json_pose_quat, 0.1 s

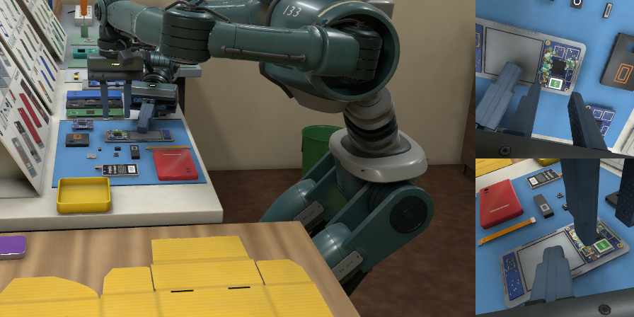R 409 -6 18, 26 86 -43, 96 -28 1, 0. L 463 -12 49, -1 0 -100, 100 0 -1, 32. Base. Camera 507 1454 487, -19 -92 -34, -98 19 5
{"right": {"position": [0.409, -0.006, 0.018], "rotation": [0.315, -0.677, -0.509, -0.428], "gripper": 0.000}, "left": {"position": [0.463, -0.012, 0.049], "rotation": [0.004, -0.708, -0.706, 0.004], "gripper": 0.032}, "base": [0.000, 0.000, 0.000]}

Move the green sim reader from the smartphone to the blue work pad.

{"right": {"position": [0.409, -0.008, 0.003], "rotation": [0.308, -0.687, -0.513, -0.412]}, "left": {"position": [0.464, -0.012, 0.048], "rotation": [0.003, -0.708, -0.706, 0.006]}}
